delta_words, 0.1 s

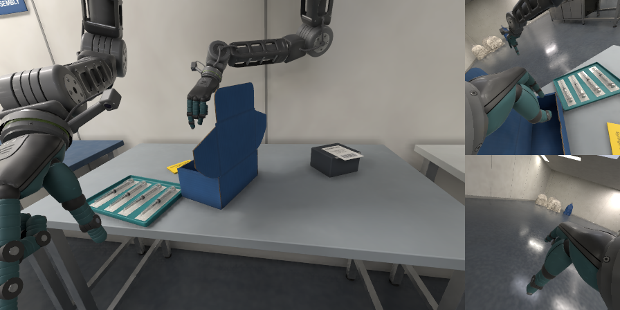R -177 164 156, 31 92 -25, 4 -28 -96, 72, tips 15 -12 123, 16 105 124, 6 43 74, -10 40 67. L -122 150 658, -17 98 1, 28 4 96, 21, tips 15 -22 124, 15 -72 125, 6 -44 74, -10 -40 67. Base. Camera 366, -2 37 93, 100 6 0

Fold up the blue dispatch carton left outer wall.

R right 0 close 1t500500500i501500500m500500500r500500500 L right 28 down 27 away 36 tipnear 1 cw 5 tipright 5 open 1t500500500i501500500m500500500r500501500
